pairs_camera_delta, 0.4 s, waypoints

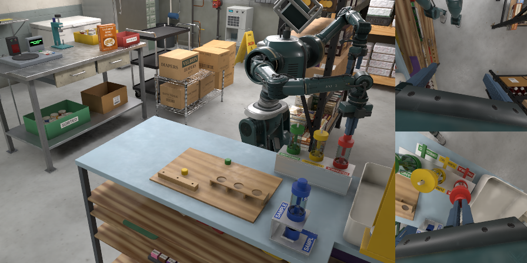R 600 0 1299, -2 89 46, 99 -3 11, 7. L 821 -331 1737, -1 89 47, 72 -32 62, 110. Base. Camera 861, 1 -88 -47

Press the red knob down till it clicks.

R: position x=-1 y=+13 z=+6 rotation rx=+0.1 ry=-0.1 rz=+0.1 grip=+2 | L: position x=+0 y=+0 z=+0 | base forward=+0 left=+0 turn_left=+0.0
